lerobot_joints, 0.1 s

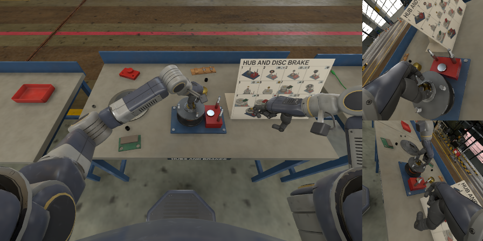R joints 89 54 -66 113 83 -91 -31, 380 -310 207, 1 1 -100, 70 71 1, 28, tips 17 17 107, 16 77 107, 6 43 74, -10 41 66, -21 40 59. L joints 13 58 -68 84 41 -70 21, 525 -62 142, 0 1 -100, -76 65 0, 19, tips 17 -23 125, 15 -70 125, 7 -43 74, -10 -40 65, -21 -39 60. Torso joints 627. Base. Head 0 57. Camera 102 -4 654, 54 0 -84, 0 -100 0
{"right_j1.pos": 89.4, "right_j2.pos": 54.2, "right_j3.pos": -65.5, "right_j4.pos": 113.3, "right_j5.pos": 83.0, "right_j6.pos": -91.4, "right_j7.pos": -31.2, "right_grip.pos": 29, "right_thumb_x.pos": 16.6, "right_thumb_y.pos": 17.0, "right_thumb_z.pos": 106.5, "right_index_x.pos": 16.5, "right_index_y.pos": 76.7, "right_index_z.pos": 107.2, "right_middle_x.pos": 6.0, "right_middle_y.pos": 43.4, "right_middle_z.pos": 73.9, "right_ring_x.pos": -9.5, "right_ring_y.pos": 40.5, "right_ring_z.pos": 66.2, "right_little_x.pos": -21.4, "right_little_y.pos": 39.6, "right_little_z.pos": 59.2, "left_j1.pos": 12.5, "left_j2.pos": 57.5, "left_j3.pos": -68.0, "left_j4.pos": 84.4, "left_j5.pos": 41.2, "left_j6.pos": -70.5, "left_j7.pos": 20.6, "left_grip.pos": 19, "left_thumb_x.pos": 16.7, "left_thumb_y.pos": -23.1, "left_thumb_z.pos": 125.0, "left_index_x.pos": 14.8, "left_index_y.pos": -69.8, "left_index_z.pos": 125.4, "left_middle_x.pos": 6.6, "left_middle_y.pos": -43.5, "left_middle_z.pos": 73.9, "left_ring_x.pos": -10.1, "left_ring_y.pos": -39.9, "left_ring_z.pos": 65.5, "left_little_x.pos": -21.4, "left_little_y.pos": -38.7, "left_little_z.pos": 59.6, "t1.pos": 626.9, "forward.pos": 0.0, "left.pos": 0.0, "turn_left.pos": 0.0, "pan.pos": 0.1, "tilt.pos": 57.3}

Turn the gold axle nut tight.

{"right_j1.pos": 89.2, "right_j2.pos": 54.2, "right_j3.pos": -65.5, "right_j4.pos": 113.2, "right_j5.pos": 83.0, "right_j6.pos": -91.3, "right_j7.pos": -31.1, "right_grip.pos": 30, "right_thumb_x.pos": 16.5, "right_thumb_y.pos": 16.7, "right_thumb_z.pos": 106.4, "right_index_x.pos": 16.5, "right_index_y.pos": 76.8, "right_index_z.pos": 107.1, "right_middle_x.pos": 6.0, "right_middle_y.pos": 43.5, "right_middle_z.pos": 73.2, "right_ring_x.pos": -9.5, "right_ring_y.pos": 40.3, "right_ring_z.pos": 65.8, "right_little_x.pos": -21.2, "right_little_y.pos": 39.5, "right_little_z.pos": 58.4, "left_j1.pos": 16.5, "left_j2.pos": 56.9, "left_j3.pos": -67.4, "left_j4.pos": 84.7, "left_j5.pos": 42.9, "left_j6.pos": -69.9, "left_j7.pos": 16.4, "left_grip.pos": 18, "left_thumb_x.pos": 14.8, "left_thumb_y.pos": -24.2, "left_thumb_z.pos": 124.8, "left_index_x.pos": 14.8, "left_index_y.pos": -68.6, "left_index_z.pos": 125.3, "left_middle_x.pos": 6.1, "left_middle_y.pos": -43.5, "left_middle_z.pos": 73.7, "left_ring_x.pos": -10.2, "left_ring_y.pos": -39.9, "left_ring_z.pos": 65.3, "left_little_x.pos": -21.0, "left_little_y.pos": -38.7, "left_little_z.pos": 59.6, "t1.pos": 626.8, "forward.pos": 0.0, "left.pos": 0.1, "turn_left.pos": 0.0, "pan.pos": 0.1, "tilt.pos": 57.2}
